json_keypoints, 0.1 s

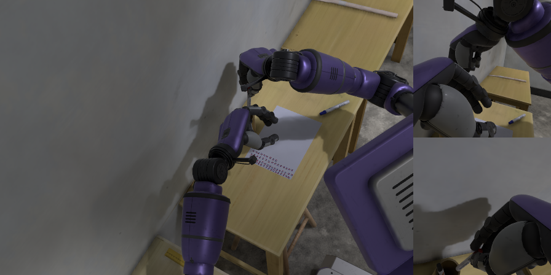R 803 -461 965, 14 7 -99, 76 -64 6, 3, tips 26 66 217, 41 95 219, 11 96 219, -18 71 108, -38 70 97. L 643 -325 981, -42 -60 -68, -61 74 -27, 34, tips 26 -52 218, 41 -111 220, 10 -112 219, -18 -70 115, -37 -68 104. Camera 194 469 2432, 37 -39 -85, -85 -51 -14
{"right": {"points": [786.5, -468.8, 1084.0, 794.4, -453.3, 964.7, 812.0, -468.2, 966.1], "thumb": [26.1, 66.0, 217.3], "index": [41.2, 95.0, 219.5], "middle": [11.1, 95.6, 218.8], "ring": [-17.6, 71.2, 107.7], "little": [-37.8, 70.0, 97.5]}, "left": {"points": [693.5, -253.0, 1062.6, 626.6, -304.6, 973.2, 659.2, -344.6, 988.0], "thumb": [26.2, -51.8, 217.8], "index": [40.9, -111.4, 220.0], "middle": [10.5, -112.1, 218.8], "ring": [-17.6, -70.0, 115.0], "little": [-37.3, -68.4, 104.5]}}

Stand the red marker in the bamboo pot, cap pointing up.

{"right": {"points": [776.5, -463.5, 1065.6, 794.4, -450.1, 947.3, 809.4, -463.1, 949.8], "thumb": [26.2, 68.5, 216.6], "index": [41.2, 93.7, 218.5], "middle": [11.1, 94.5, 218.3], "ring": [-17.0, 71.9, 108.3], "little": [-36.9, 69.8, 97.7]}, "left": {"points": [693.4, -253.1, 1062.4, 626.4, -304.5, 973.0, 659.3, -344.8, 987.9], "thumb": [26.2, -52.3, 217.4], "index": [41.4, -111.7, 219.5], "middle": [10.5, -112.1, 218.9], "ring": [-17.3, -69.8, 114.6], "little": [-36.8, -68.4, 104.4]}}
